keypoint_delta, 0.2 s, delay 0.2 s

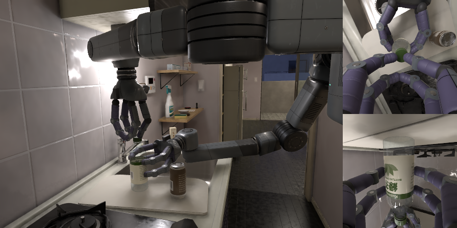R -113 284 725, -67 14 -73, 74 0 -68, 51, tips 22 -35 175, 22 35 175, -22 34 175, -22 -36 175. L -133 175 704, 2 100 4, 80 1 -60, 11, tips 22 15 173, 22 -14 172, -22 -6 171, -22 7 171. Camera 376, 0 15 99, 100 3 0

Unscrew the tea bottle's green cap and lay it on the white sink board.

R497501501510498489488498509t500509498i500487497m500487496r500515496 L503533501491500499505501481t500477490i500531485m500523487r500477486
